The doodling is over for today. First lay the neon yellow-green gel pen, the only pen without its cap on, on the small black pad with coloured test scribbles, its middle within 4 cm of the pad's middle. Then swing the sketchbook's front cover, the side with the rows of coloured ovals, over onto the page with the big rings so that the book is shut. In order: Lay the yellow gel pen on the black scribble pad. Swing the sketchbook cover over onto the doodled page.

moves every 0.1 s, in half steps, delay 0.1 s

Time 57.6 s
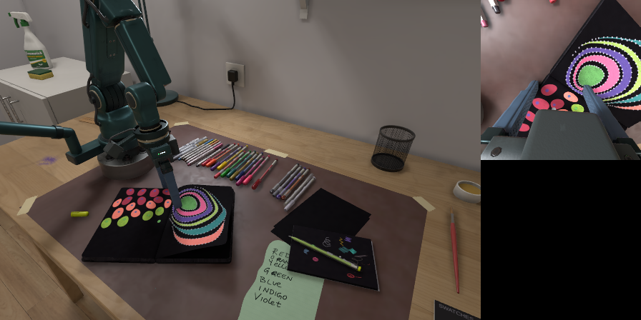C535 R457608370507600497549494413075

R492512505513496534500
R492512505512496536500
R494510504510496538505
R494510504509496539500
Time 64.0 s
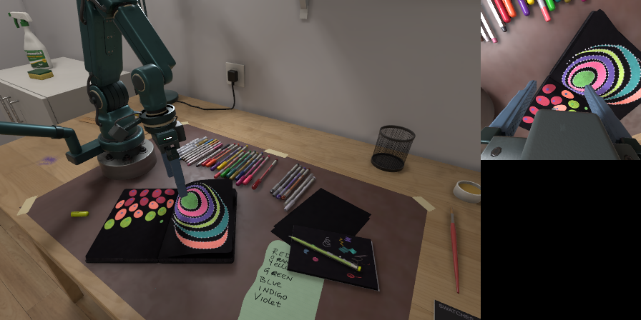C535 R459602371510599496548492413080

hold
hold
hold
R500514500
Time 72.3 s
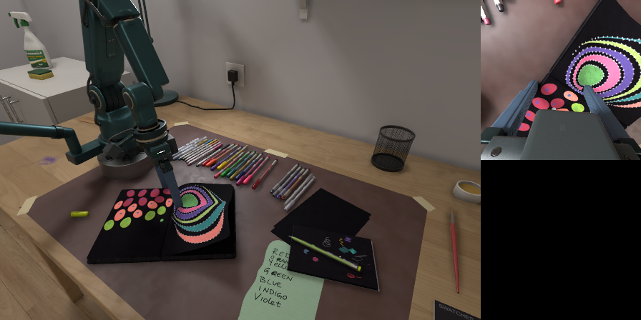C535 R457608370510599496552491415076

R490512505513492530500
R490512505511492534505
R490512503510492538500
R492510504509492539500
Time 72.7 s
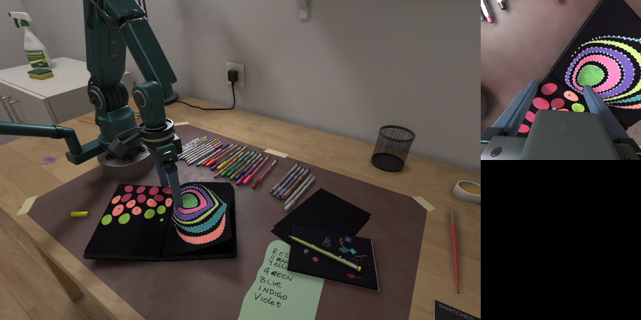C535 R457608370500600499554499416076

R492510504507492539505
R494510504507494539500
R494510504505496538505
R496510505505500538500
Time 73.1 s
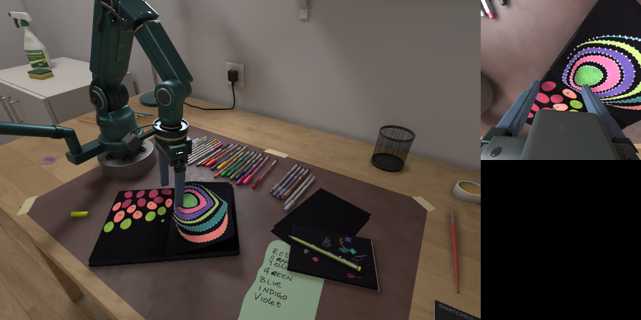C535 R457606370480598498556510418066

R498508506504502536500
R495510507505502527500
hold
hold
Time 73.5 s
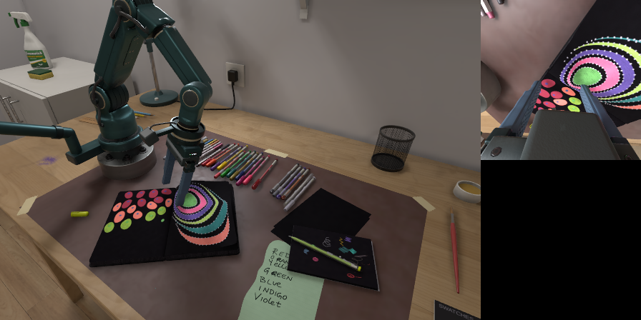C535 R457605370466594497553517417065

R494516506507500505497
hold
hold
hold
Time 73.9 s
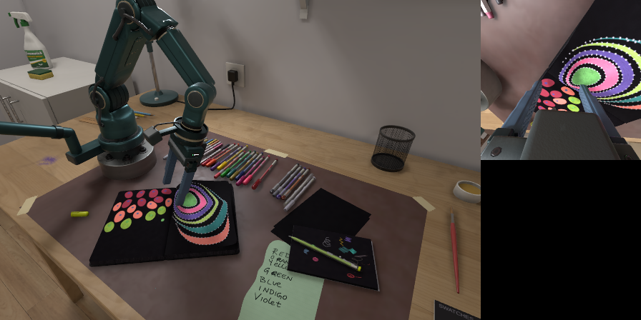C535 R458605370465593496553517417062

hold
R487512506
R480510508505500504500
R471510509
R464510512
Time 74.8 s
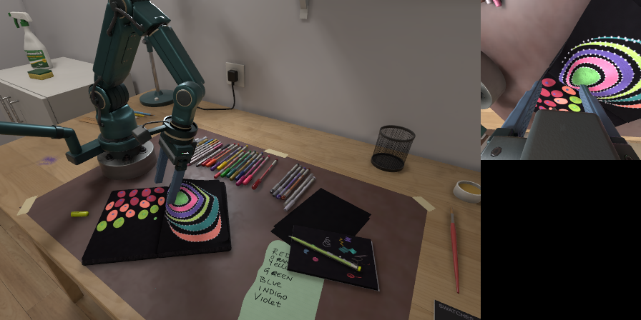C535 R451605371465594496554517417062

R475502506503502503500
R484490503501502503500
R494474500
R498458499
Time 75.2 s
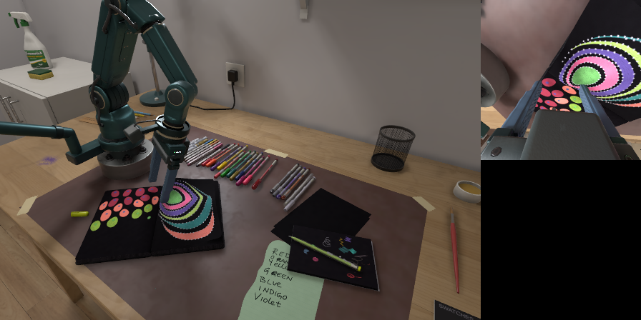C535 R448604372465594497553517417062

R500464500
hold
R499492502500500500500
hold
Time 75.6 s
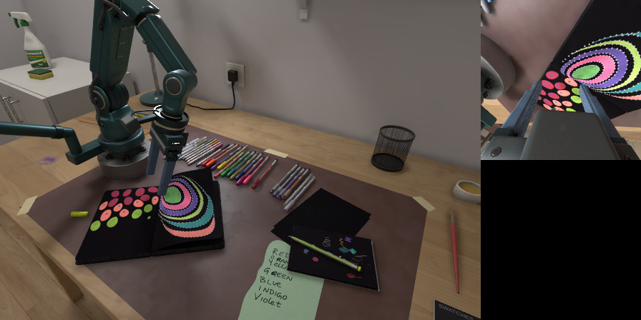C535 R448599372465593497553517417062

hold
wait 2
R502496482498514495518
R504494465496530488500
R504494448495550479500
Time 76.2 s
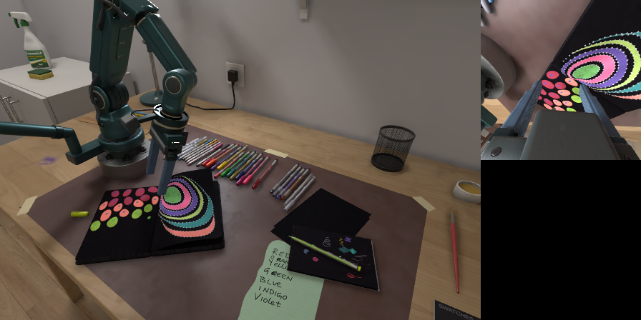C535 R449599371466594497551516415080

R505498438496562475500
R507500432495570473500
R509502429495574473500
R509502427496576471500
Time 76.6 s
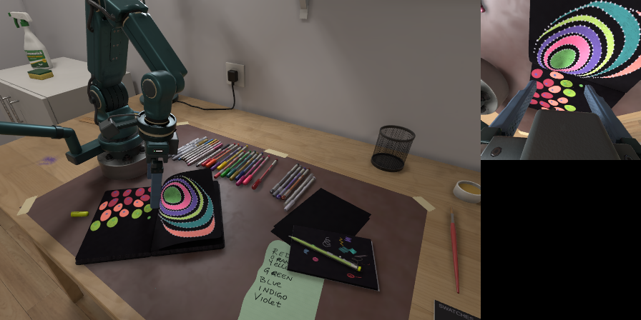C535 R449599361480598505520509402080

R509504422496576471500
R509506416496574469500
R508510412496570471500
R506518417495556477500
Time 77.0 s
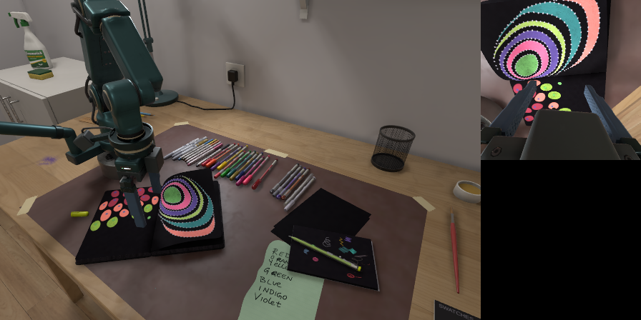C535 R451599350497600508483508402080

R504524429497542484500
R502522454499524491500
hold
hold
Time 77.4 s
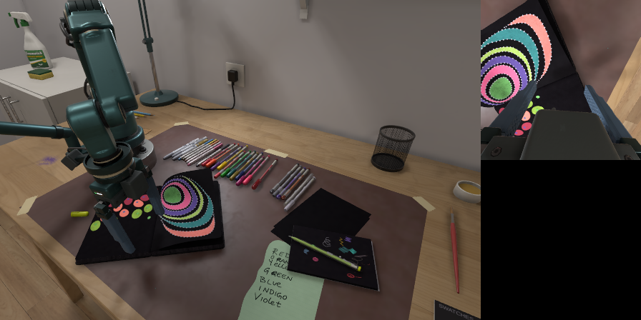C535 R452603337511599506457510410080

hold
hold
R500510500
R500522500
R500532500
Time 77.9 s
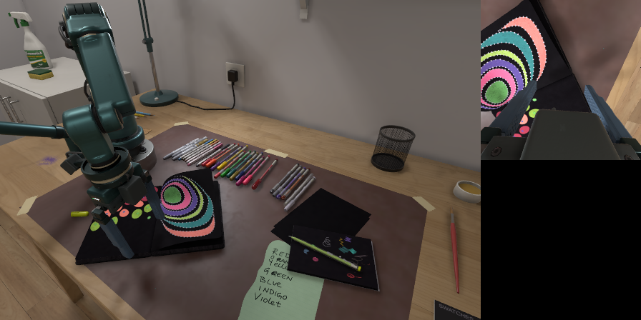C535 R452604337511599506457510410080

R500532500
R500530500497500501500
R500524500495500502500
R500516500
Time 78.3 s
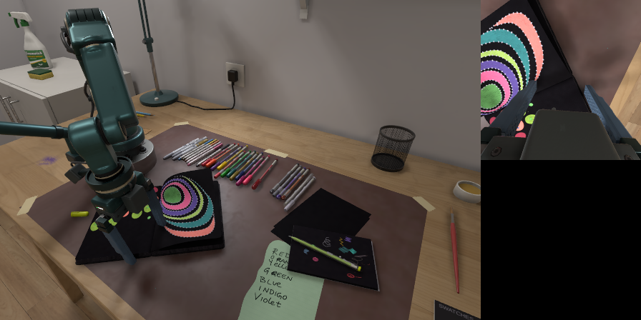C535 R452608337511599506457510410080

R500516500495500502500
hold
hold
hold
R501518504497502503495
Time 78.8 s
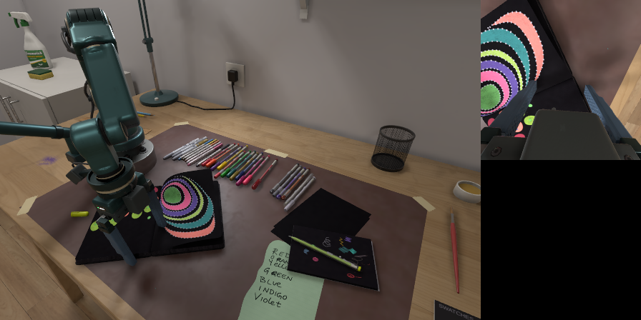C535 R452608337511599505457509410080

R500520506497504503500
R499522504494504504495
hold
R497522501492504510495
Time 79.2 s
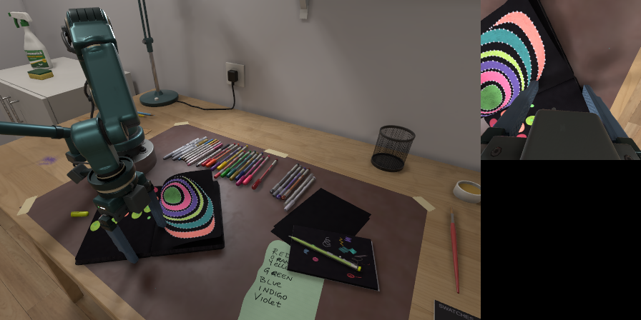C535 R452608337511599505457509410074

R497520501490504516500
R496520501487506523500
R496518501487506529500
R496518501487506531500
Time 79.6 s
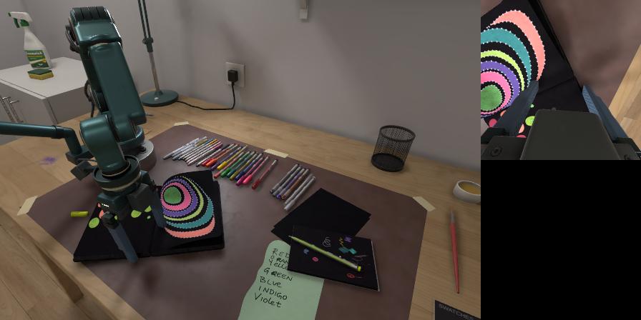C535 R452608337503600503456504410074

R496516501486506533500
R496516501487506536500
R496516501489506536500
R496514501488504538505
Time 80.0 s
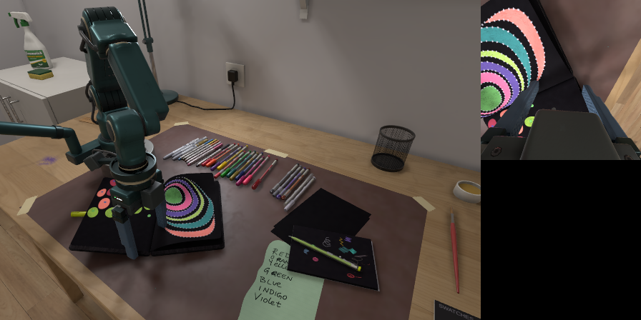C535 R452607338488599500456494410073

R496514501489504536500
R497514501491504537500
R499512497492500535505
R499514497492498527500
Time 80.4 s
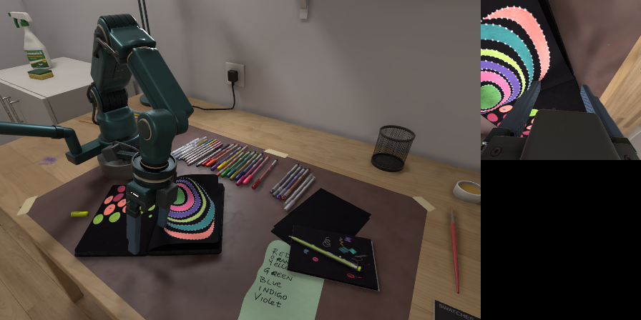C535 R452606338470596499458486411064

hold
hold
hold
hold
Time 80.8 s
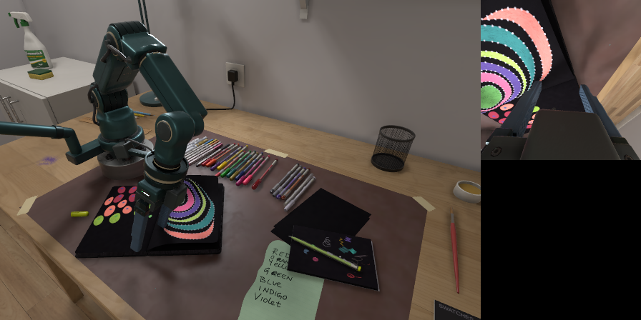C535 R453605338465594498459483410064

R501520496
R508520496
R512520496
R517520495
R515520495
R510520495
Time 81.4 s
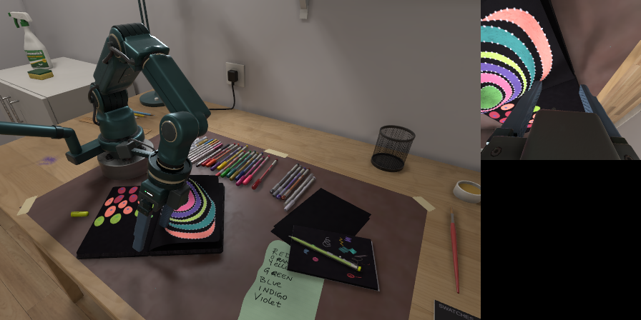C535 R454605338464593498460483410063

hold
hold
R503506497496502501500
R500494500498500499500
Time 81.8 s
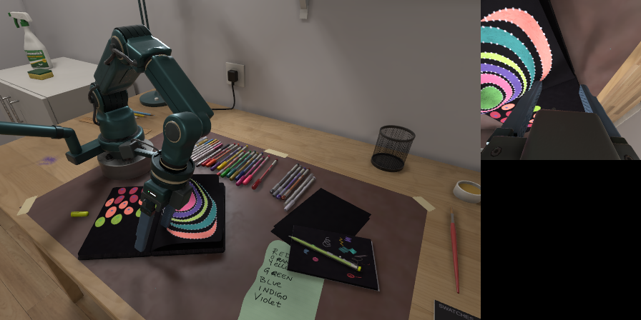C535 R454605338463593498461483410063

R498486499499500502500
R497478501
R498480499
hold
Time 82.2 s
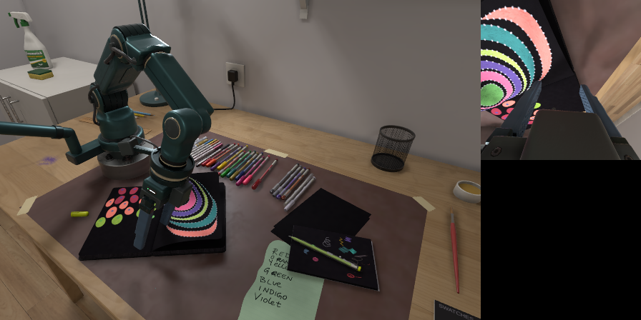C535 R454603338463593498461483410064

hold
hold
hold
hold
R498502499502500488516
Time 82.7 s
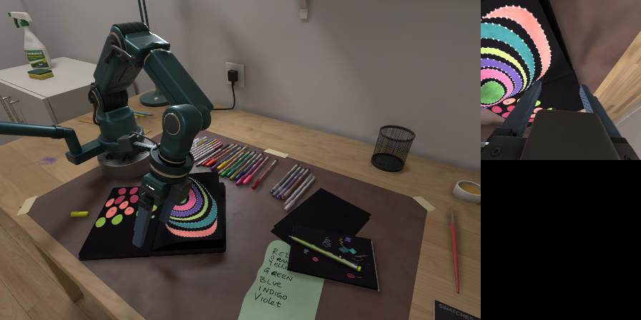C535 R454602338463593498461482410064

R496502499502502477500
R496504501504502465500
R496504501505502462500
R496504501505502457500
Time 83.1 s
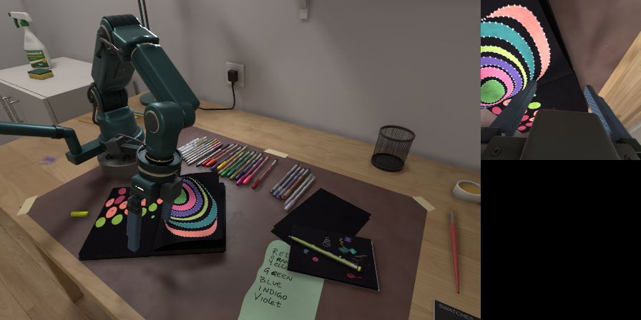C535 R454603338475597500458489410080

R496502499505502457500
R496502499505502457500
R496502499504502459500
R496502499504502465500
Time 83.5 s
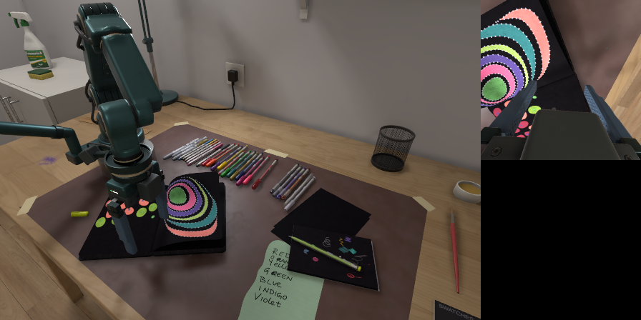C535 R453603338502600504456504410080

R494500498504500472500
R496500499502500484500
hold
hold
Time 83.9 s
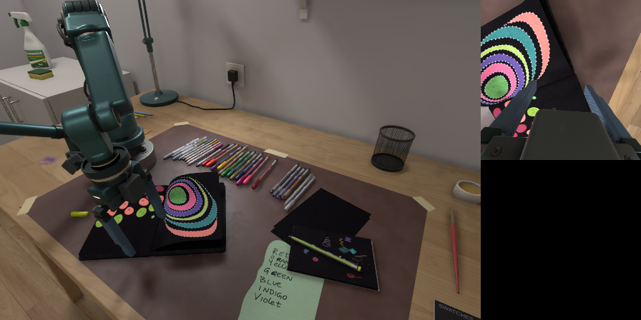C535 R452603338515599505457511410080

hold
R500510500
R502520501
R504530501
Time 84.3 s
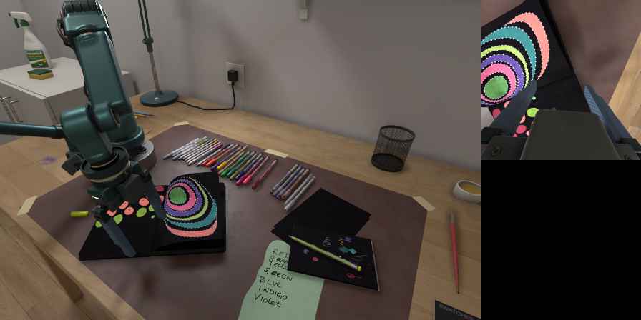C535 R452605338515599505457511410080

R502530501
R502528501497498501500
R500524500496498501500
hold
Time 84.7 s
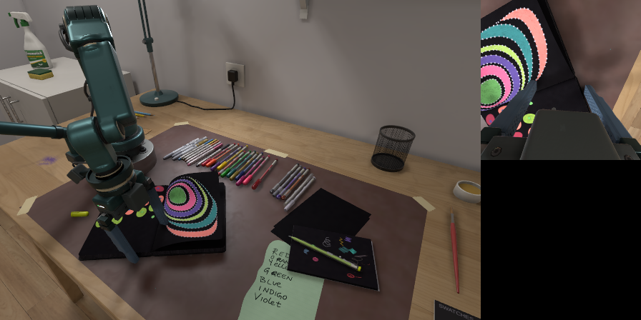C535 R453608338515599504457510410080

R499516502
hold
hold
R499516502497500503500
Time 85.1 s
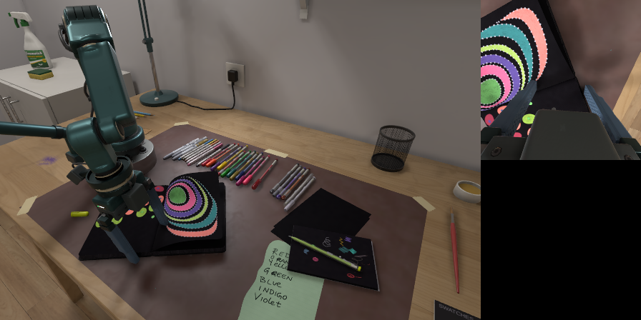C535 R453608338515599504458511410080

hold
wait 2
R499518502497502503494
R501522504494504504500
hold
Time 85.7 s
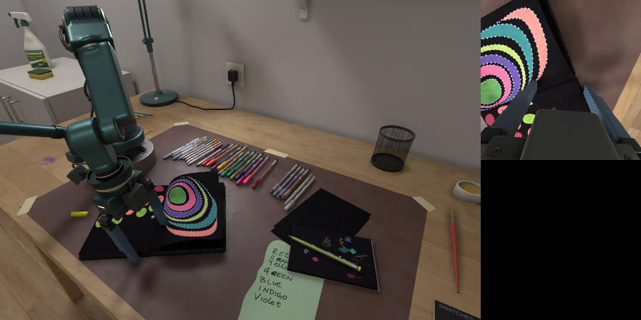C535 R453609338515599505457511410076

R499522502494502504494
hold
hold
hold
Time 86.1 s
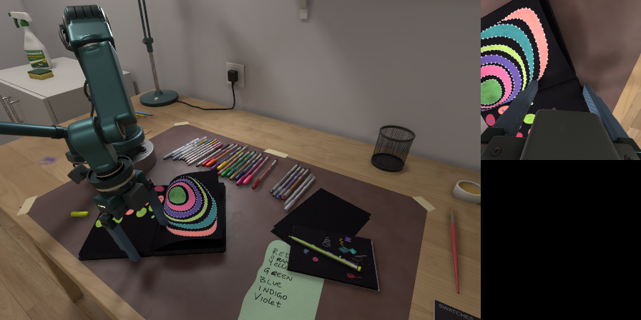C535 R453608338515599504458510410075

hold
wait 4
R499522502495504502504
hold
hold
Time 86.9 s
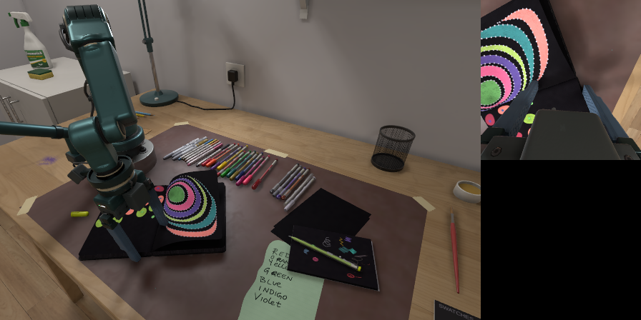C535 R453608338515599504458510410075

hold
hold
hold
hold
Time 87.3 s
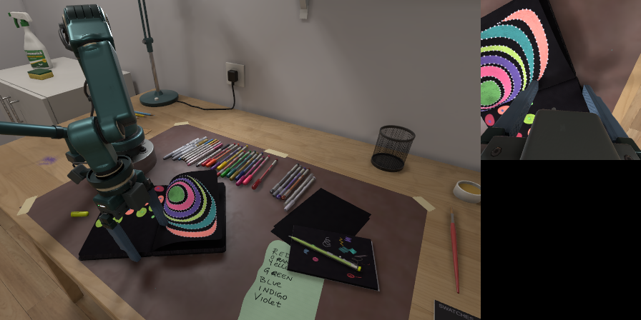C535 R453608338515599504458510410074

hold
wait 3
R499522502
hold
hold
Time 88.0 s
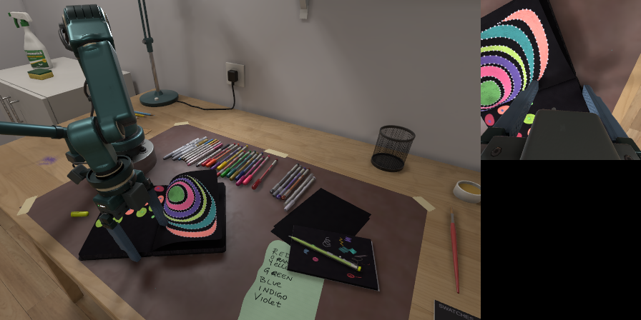C535 R453608338515599504458510410074

hold
hold
hold
hold
hold
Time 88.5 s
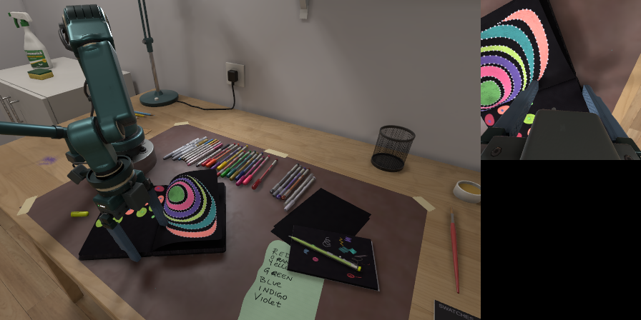C535 R453608338515599504458510410074

hold
hold
hold
hold
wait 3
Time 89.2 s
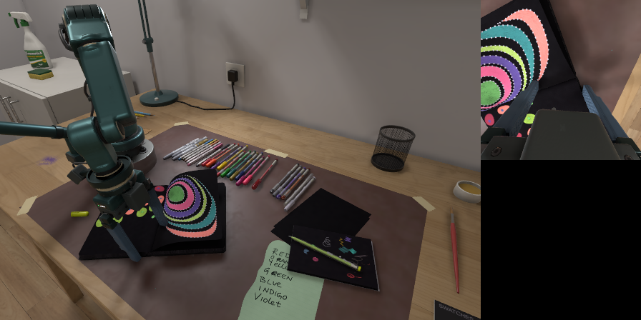C535 R453608338515599504458510410074

R499522502496504505504
hold
hold
hold
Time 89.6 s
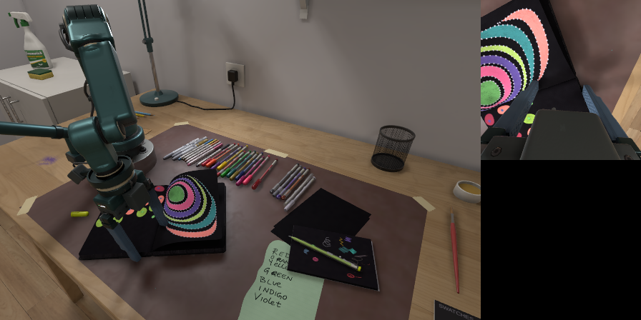C535 R453609338515599504458510410074

hold
hold
hold
hold
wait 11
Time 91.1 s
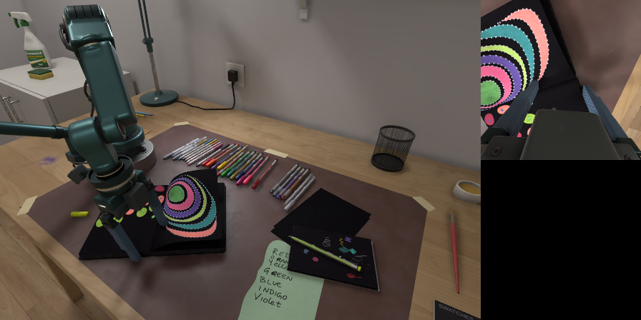C535 R453608338515599504458510410074

hold
hold
hold
hold
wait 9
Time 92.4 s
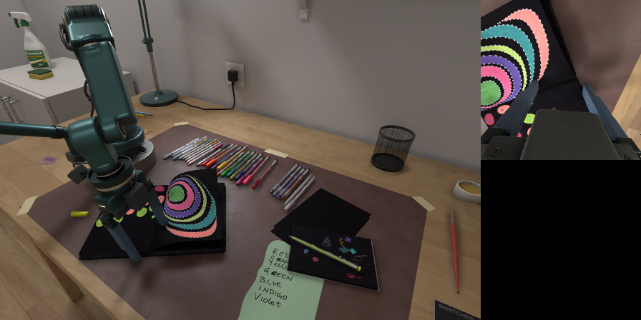C535 R453608338515599504458510410074

R497522501493506508500
R498522499491506512500
R498522499491506518500
R498522499491506520500
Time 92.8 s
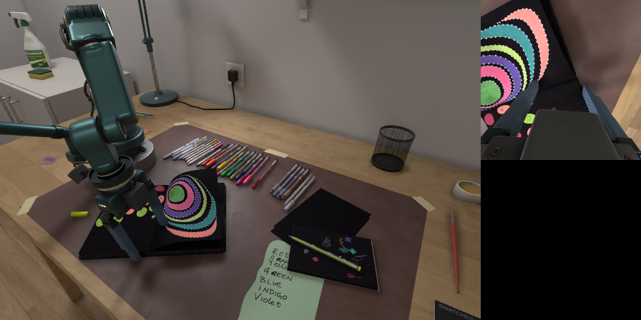C535 R453608338514599504458509410074

hold
hold
hold
hold
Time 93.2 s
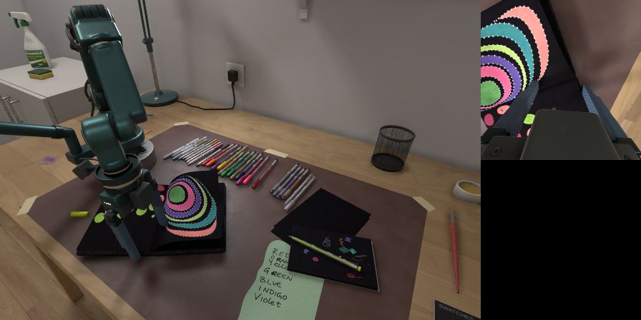C535 R453608338508600503457506410073

hold
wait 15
R496524499490502511500
R494522498488502517500
R492520497482500519500
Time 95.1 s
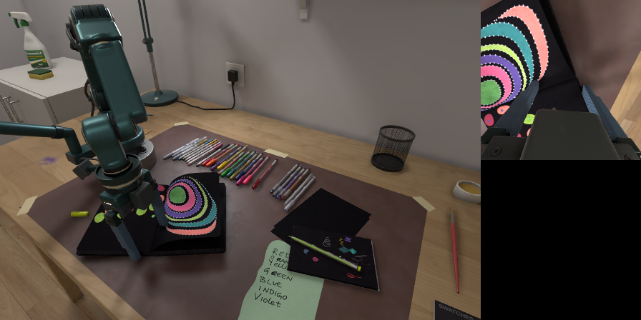C535 R453608338507600502457505410073

R492520497479502518500
R492518497475500516500
R492518497474498518500
R494518500479498524500
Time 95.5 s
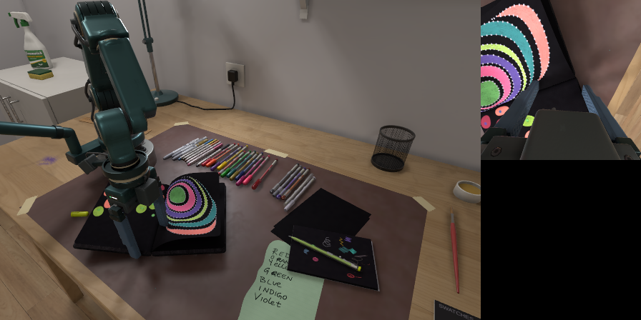C535 R453607338502600497458498409073

R492518499482500532505
R492518499489502536500
R500500500500500500510
R500502500500500494500
